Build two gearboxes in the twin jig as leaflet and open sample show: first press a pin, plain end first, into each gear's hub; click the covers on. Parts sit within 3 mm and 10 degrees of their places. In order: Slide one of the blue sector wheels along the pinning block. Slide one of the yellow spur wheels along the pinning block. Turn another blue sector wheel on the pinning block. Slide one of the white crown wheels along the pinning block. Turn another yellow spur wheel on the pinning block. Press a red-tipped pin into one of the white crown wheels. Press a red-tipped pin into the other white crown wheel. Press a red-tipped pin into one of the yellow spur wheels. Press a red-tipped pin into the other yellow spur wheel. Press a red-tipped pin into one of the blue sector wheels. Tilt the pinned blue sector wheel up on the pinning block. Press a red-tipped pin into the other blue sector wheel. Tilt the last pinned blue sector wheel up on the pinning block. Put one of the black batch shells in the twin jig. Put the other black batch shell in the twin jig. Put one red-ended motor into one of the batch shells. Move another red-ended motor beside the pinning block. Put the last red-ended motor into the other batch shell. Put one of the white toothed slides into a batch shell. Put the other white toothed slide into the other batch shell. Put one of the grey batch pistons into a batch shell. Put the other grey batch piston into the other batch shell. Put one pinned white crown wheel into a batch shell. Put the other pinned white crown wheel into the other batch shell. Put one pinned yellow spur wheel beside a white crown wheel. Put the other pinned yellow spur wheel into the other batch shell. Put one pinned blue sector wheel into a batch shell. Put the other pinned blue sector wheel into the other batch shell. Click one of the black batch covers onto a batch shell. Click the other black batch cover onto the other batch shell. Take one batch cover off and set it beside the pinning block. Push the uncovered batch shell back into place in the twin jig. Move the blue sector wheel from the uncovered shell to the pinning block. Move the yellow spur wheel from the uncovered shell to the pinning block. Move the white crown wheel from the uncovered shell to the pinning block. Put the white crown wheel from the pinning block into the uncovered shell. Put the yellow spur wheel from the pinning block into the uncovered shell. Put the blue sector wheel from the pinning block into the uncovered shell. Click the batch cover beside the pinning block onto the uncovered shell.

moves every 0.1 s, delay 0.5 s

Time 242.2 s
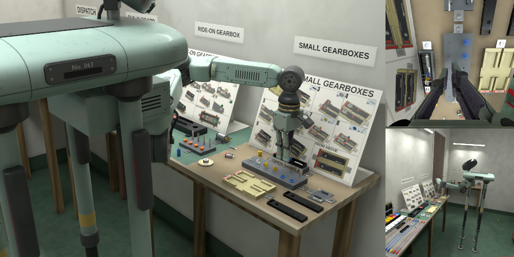C522 R571639538500600499424500435008e485577566

R504512495
R500509500
R500506500
R500503500
hold
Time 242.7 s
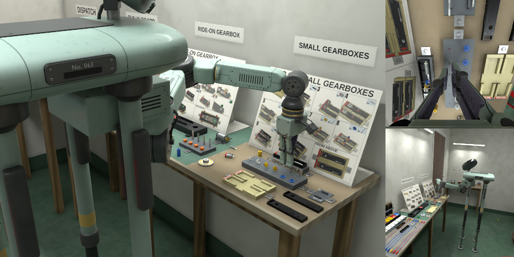C522 R575644535500600500424500435008e490579565

hold
hold
R500500500500500500492
hold
